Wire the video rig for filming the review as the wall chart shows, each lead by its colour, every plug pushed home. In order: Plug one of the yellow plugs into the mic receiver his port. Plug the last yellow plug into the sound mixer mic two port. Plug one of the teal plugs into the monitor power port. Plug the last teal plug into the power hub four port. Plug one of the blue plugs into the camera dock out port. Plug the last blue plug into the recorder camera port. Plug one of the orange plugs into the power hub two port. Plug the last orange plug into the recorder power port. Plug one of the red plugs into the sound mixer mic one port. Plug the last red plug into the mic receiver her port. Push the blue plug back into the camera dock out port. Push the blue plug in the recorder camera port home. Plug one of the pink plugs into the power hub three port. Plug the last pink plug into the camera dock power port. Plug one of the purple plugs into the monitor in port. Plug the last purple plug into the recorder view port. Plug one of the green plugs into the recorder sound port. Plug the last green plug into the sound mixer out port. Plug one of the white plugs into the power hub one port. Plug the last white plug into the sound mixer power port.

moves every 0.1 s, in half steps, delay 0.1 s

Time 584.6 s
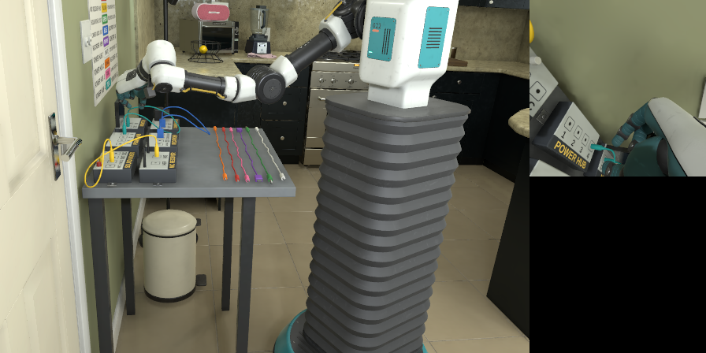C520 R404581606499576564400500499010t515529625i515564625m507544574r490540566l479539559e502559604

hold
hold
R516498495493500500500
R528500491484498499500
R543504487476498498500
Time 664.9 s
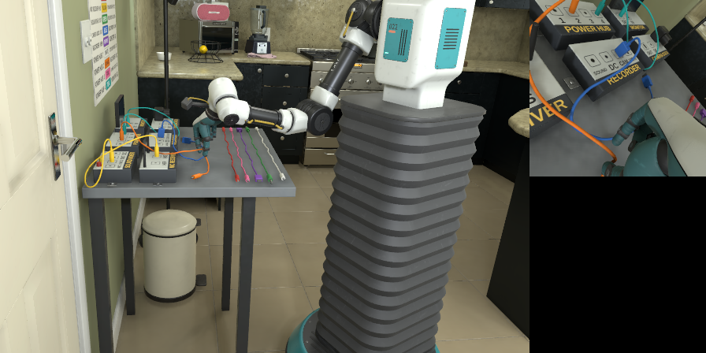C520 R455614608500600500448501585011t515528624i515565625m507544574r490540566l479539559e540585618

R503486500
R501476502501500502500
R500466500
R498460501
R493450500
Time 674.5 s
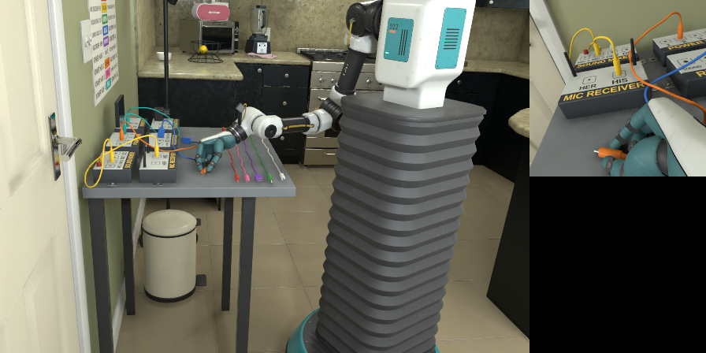C520 R460622590486568428402500519001t516535625i516558626m506544574r490540566l479539560e563589655

Rt500513496i502487495m500500497r500500497l500500497
Rt500515495i502485494l501500497
Ri502486495m500500497r500500497
Rm500500497r500500497l501501497
R502500499m500500497r500500497
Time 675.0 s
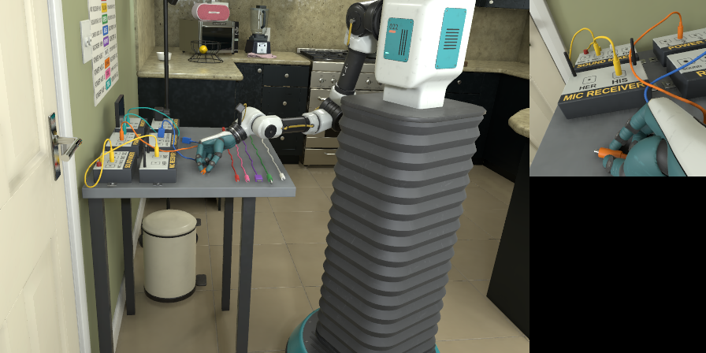C520 R460622590486568428402500519000t517536625i516557625m506544571r490540563l479539557e563589655

R502496499
R502490499m500500497r500500497l500500498
R500486497t500512496i502488496m500500497l500500498
R500482497t500508498i501492498m500500497r500501497l500500498
R500480497t500507498i501493498m500500497r499501499l500501499
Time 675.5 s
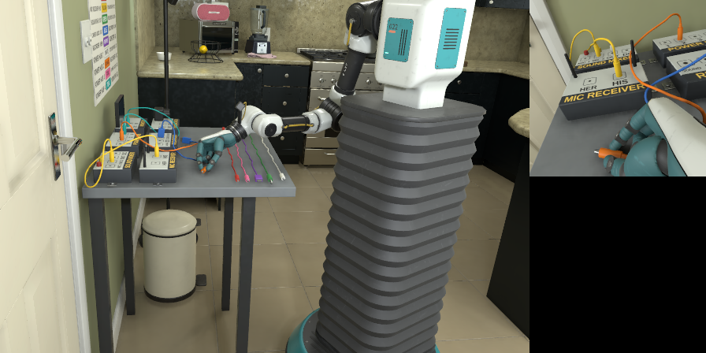C520 R460620590486568428402500519000t516536624i516557626m506544566r491540558l479540553e563589656

R502482499m500500499r499502500
Rt500508498
Rm500500501l500500501
hold
hold
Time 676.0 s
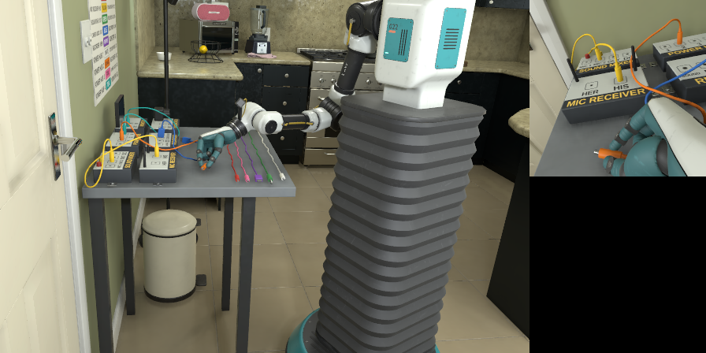C520 R460618590486568428402500519000t516535625i516557626m506544565r490542558l478541553e563589656

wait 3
R500494497
R497474500500496503500
R492448499499492506500
R484424502498484511500
R476414501496476515500
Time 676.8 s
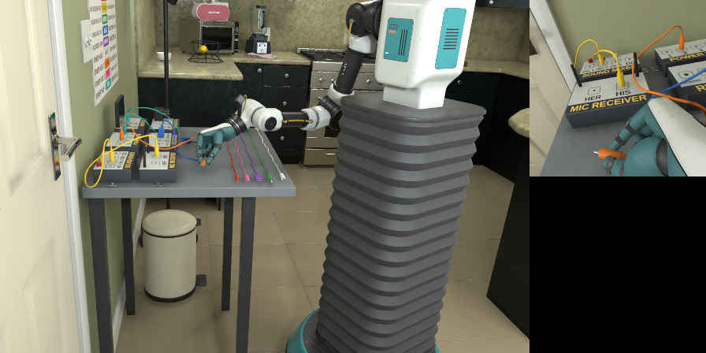C520 R459614590487568428401499517000t515535625i516557626m506544565r490542558l478541553e561588659

R467426503497470520500
R461446502497466520500
R458472504496466521500
R457486503496466521500t500509497i501492497m500500501
R458498504496468521500t500510497i501491497m500501500
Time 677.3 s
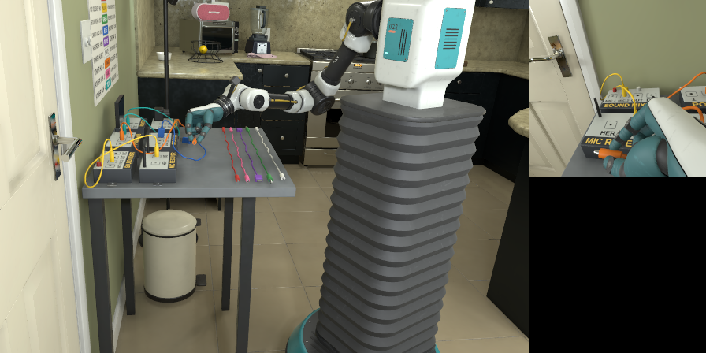C520 R451599590495565424402484492000t515535625i516557626m506544565r490542558l478541553e547578671

R458500504497470520500t501512496i502489496m500500499r500501499l500500499
R464514505499474518500t501513496i502488496m500500498r500501498l500501498
R467530503498474517500t501514495i502486495m500500498
R474542502496478515500t501515495
R480542500497482512500
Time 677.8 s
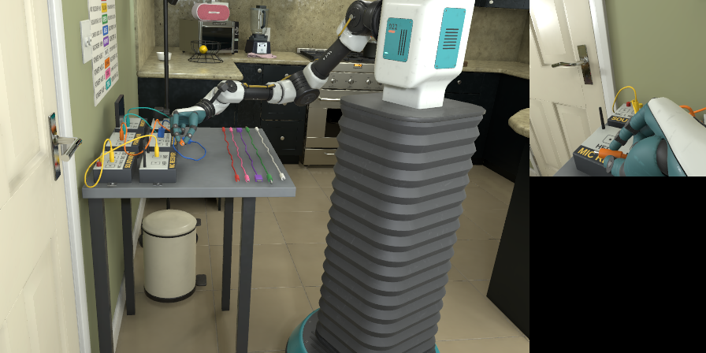C520 R440603592505562422411467468000t515536625i516556626m507545564r490543557l478542551e531571668

R490530497499490508500m500500499
hold
Rt501513496
Rt500509497i501491497
R503498500t500508498i501493498m500500501
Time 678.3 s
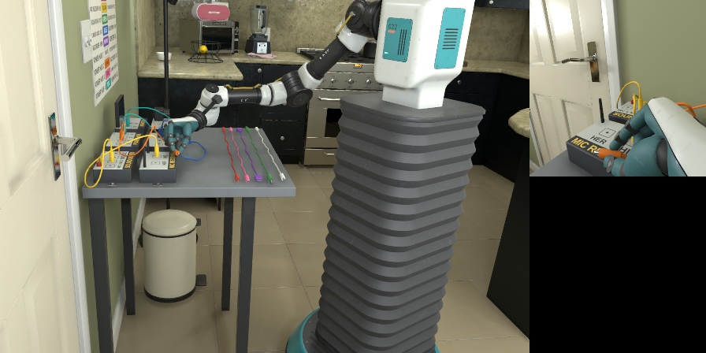C520 R438608592507562422415462463000t515536625i516556626m507545563r490543556l478542551e529571664

Rm500500502r500500501l501499501
hold
Rm500499502r500499502l501499502
hold
R504494499
R506494501
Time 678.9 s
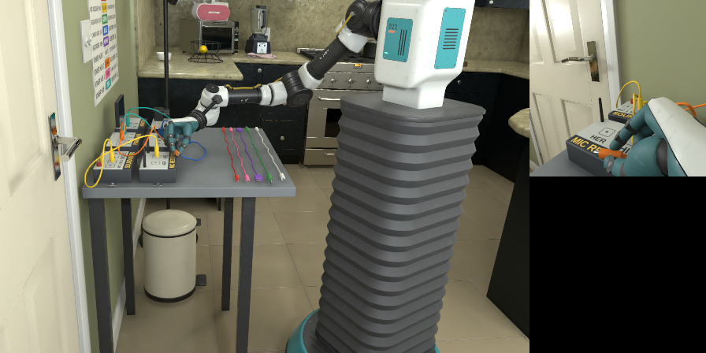C520 R438609592507562422415462463000t515536625i516557626m507544565r490542558l479541553e529571664

hold
hold
hold
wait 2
R500500497
R499502496503502500500
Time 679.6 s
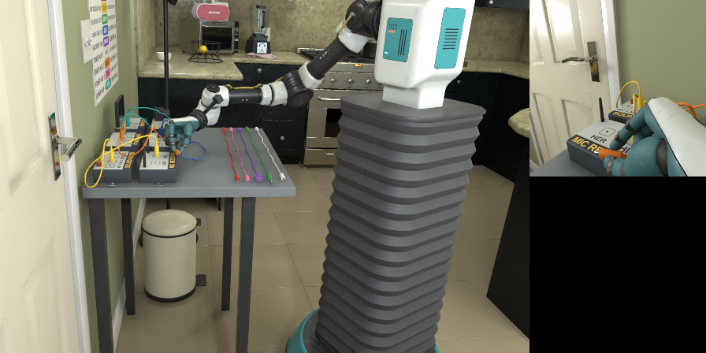C520 R439608592507562422415462463000t515536625i516557626m507544566r490542559l479541553e529571665

R499504496
R500504497503504500500
R500506497
R503504498
hold
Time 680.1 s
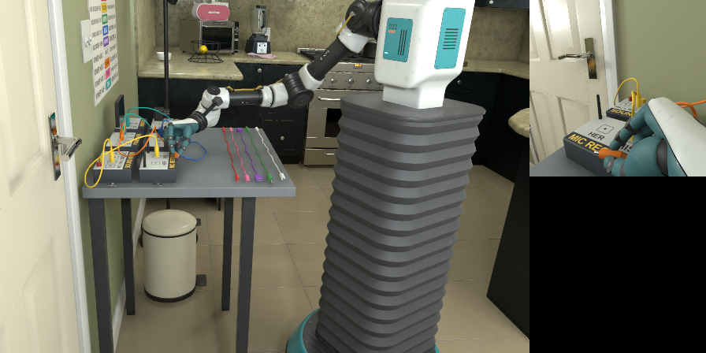C520 R438611592505563423415463464000t515536625i516557626m507544566r490542559l479541553e529572664

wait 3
Rt500506498i501494498m500500502r500500501l500500501
Rt500502499i500499499r500498503l501499502
Rt500498499i500503499m500500507r500497504l501497503
Rt500498500i500503500r500499506l500499505
Rt500498500i500503500m500500505r500501504l500500504
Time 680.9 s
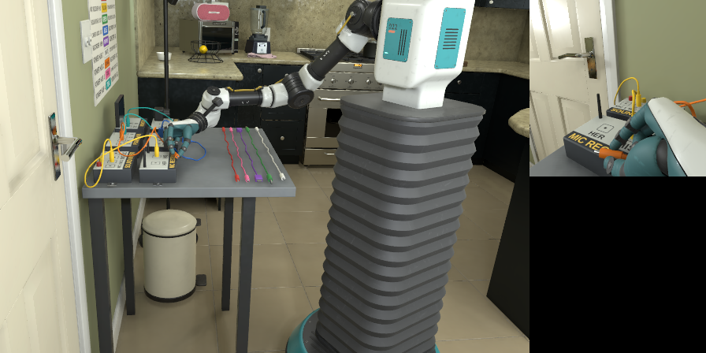C520 R438611591505563423415463464002t515535624i516558626m507544569r490540562l479539555e529572663

Rr500501503
R502498499
hold
hold
R500498497
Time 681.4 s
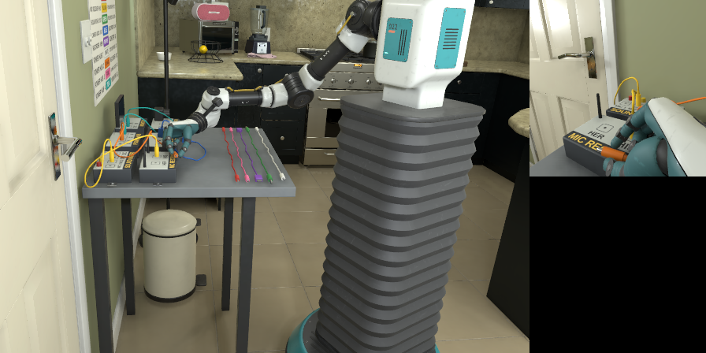C520 R438611592505563423415463464005t515533624i516561626m507544574r490540566l479539559e529572663

R500500497
R500502497
hold
hold
hold
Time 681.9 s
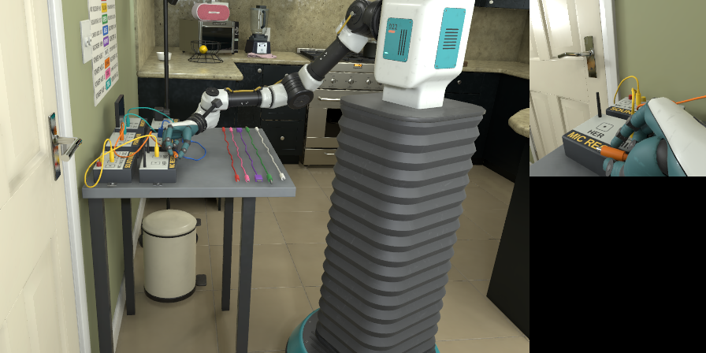C520 R437612591505563423415463464005t515533624i516561626m507544574r490540566l479539559e529572662

R501496502t500506500i500495500
R501494504
Rt500503500i500494500
Rt501508498i502492498
Rt502519493i503481493m500500497r500500497l500500498
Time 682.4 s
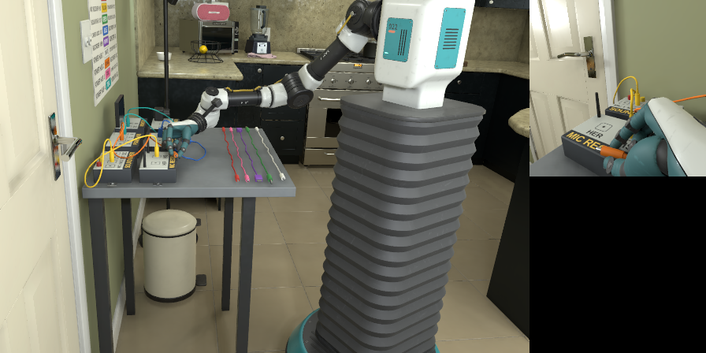C520 R437611592505563423415463464002t515535625i516559626m507544574r490540566l479539559e529572663

Rt503529488i505473487
Rt502523491i504478491m500500497r500500497l501500497
R502492499t501515495i502486495m500500497r500500497
R502490499i502486495m500500497r500500497l501501497
R502488499m500500497r500500497
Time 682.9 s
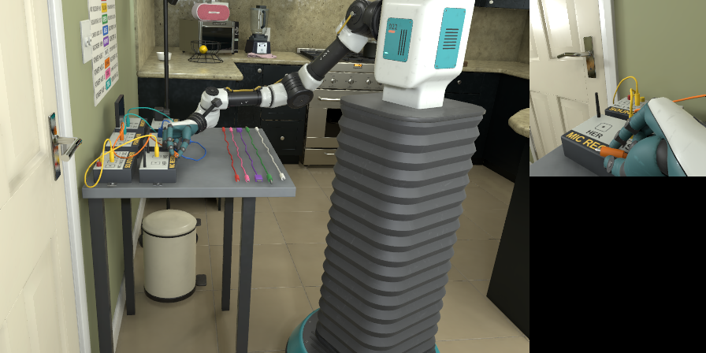C520 R437611592505563423415463464000t515536625i516557626m507544570r490540562l479539556e529572663

R504490499m500500497r500500497l500500498
Rm500500497l500500498
Rm500500497r500501497l500500498
hold
Rm500501498l500501499
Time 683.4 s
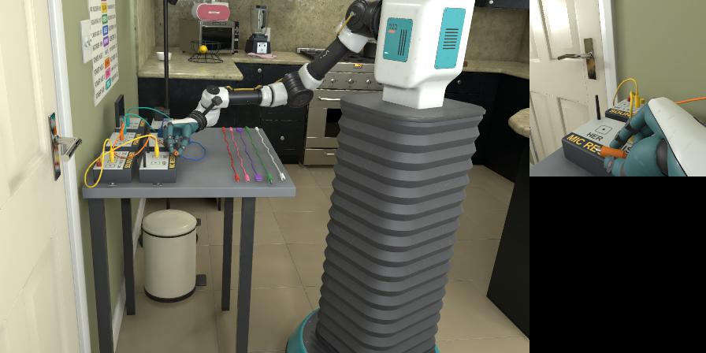C520 R437610592505563423415463464000t515536625i516557626m507544565r490540558l479540553e529572664

hold
Rm500501498r499501499l500501499
hold
hold
Rr500502499l500501500
hold
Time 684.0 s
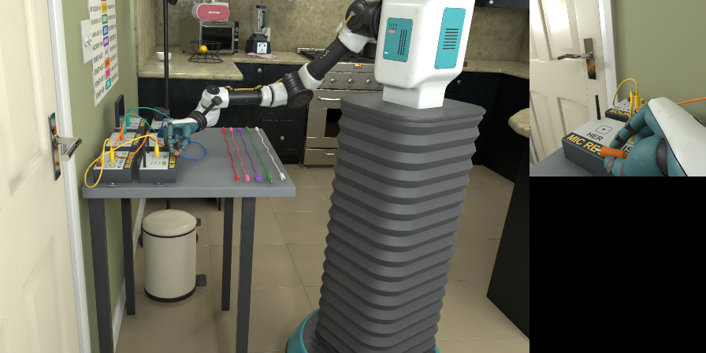C520 R437610592505563423415463464001t514536625i516557626m507545562r490542556l478541551e529572664

hold
hold
hold
R503480500504500499500
R502462503508502501500
R502438506517504502500
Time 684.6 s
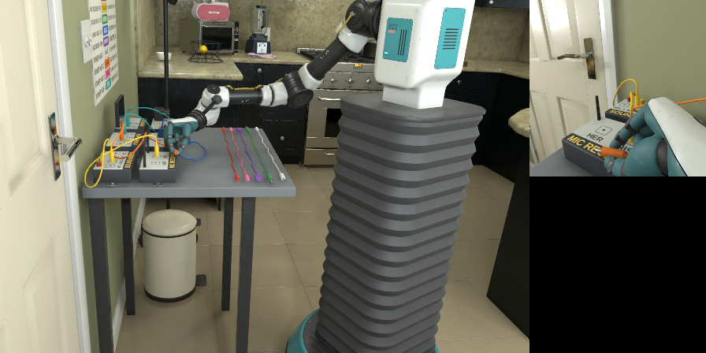C520 R437608592505564424414464463001t514536625i516557626m507545562r490543556l478542551e529571664

R499422508522508503500
R496406511528510504500
R494402512532510503500
R491412514535510503500t502518494i503483493
R489430516536512505500t503521493i504480492
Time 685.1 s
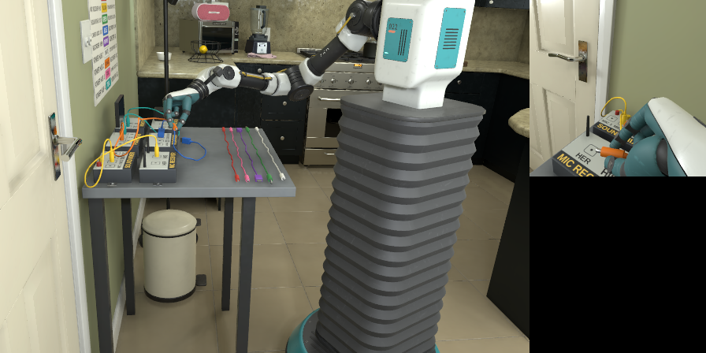C520 R436589596499580439413470462001t514536625i516557626m507545562r490543556l478542551e529567671

R488454521538512504500t503523491i504478490
R487472522538512504500t504526490i503475489
R485486524538512504500t506527489i500473487
R485492524538512504500t509528488i503472486
R485494524538512504500t510528488
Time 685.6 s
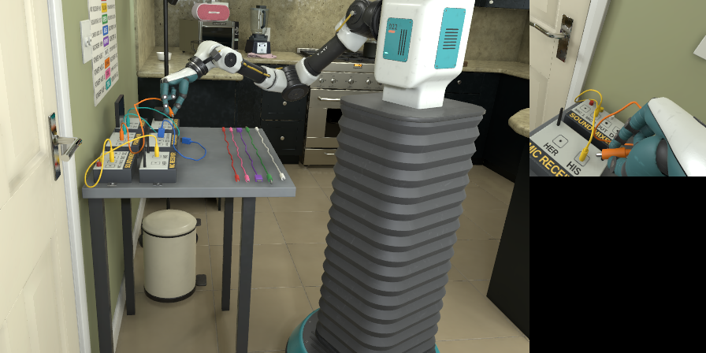C520 R432581603491594468410479463000t510537624i517557626m507545562r490543556l478542551e525567667

R485496524538512504500
R485496524538512504500
R485496524538512504500
R485496524538512504500
R485496524539512505500t506529487
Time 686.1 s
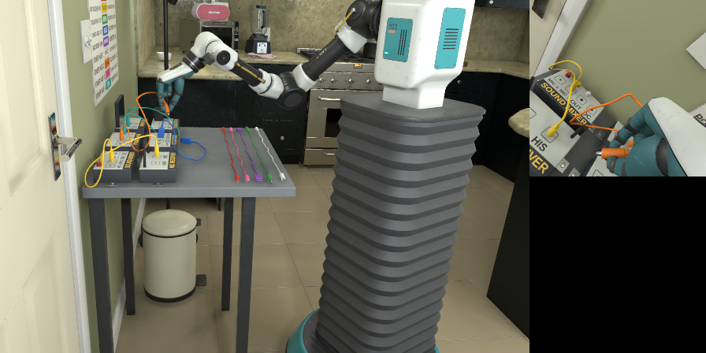C520 R427581610486599500406487467000t512537624i516557626m507545562r490543556l478542551e522571652

R485496524539510505500
R487496522538510504500
R487498525538512504500
R487504525538512504500t507526490i504474488
R485516524538512504500t508528488i505472486
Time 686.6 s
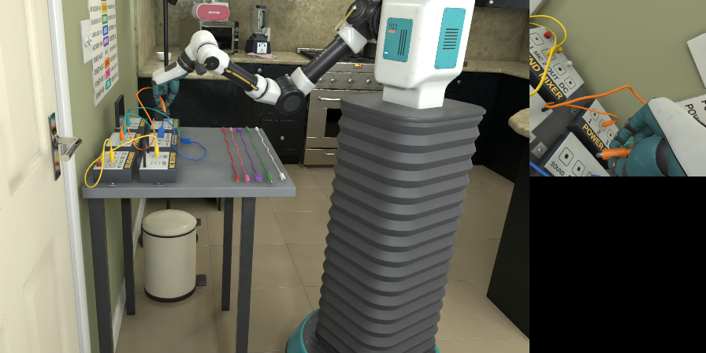C520 R423581618485593533404494473000t510538624i516557626m507545562r490543556l478542551e520572637

R487530522538512504500
R488546521536510505500i504471486
R488560521534510505500
R490572520531508504500
R490574517528508504500
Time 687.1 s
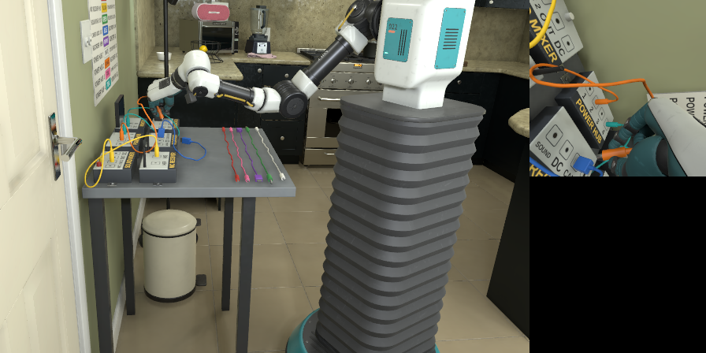C520 R419592625487579560402498481000t509538624i517557626m507545562r490543556l478542551e521574627

R492564513522506503500
R496548508517504502500
R499524506t509525490i503475488
Rt509517495i502483493l500500499
Rt509514496i501486495
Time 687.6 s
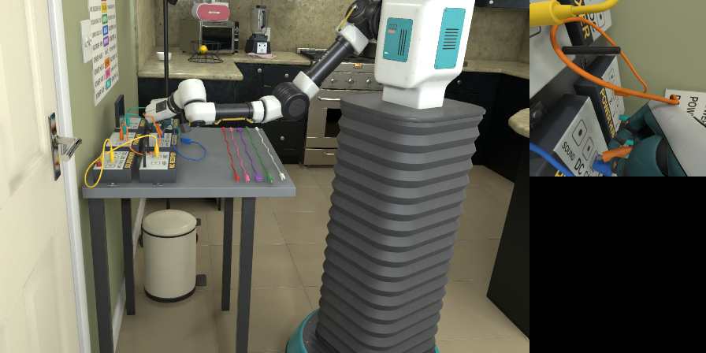C520 R418604628489569572401499485000t508538624i518556626m507545562r490543556l478542551e522574623

Rt508514496
hold
hold
hold
hold
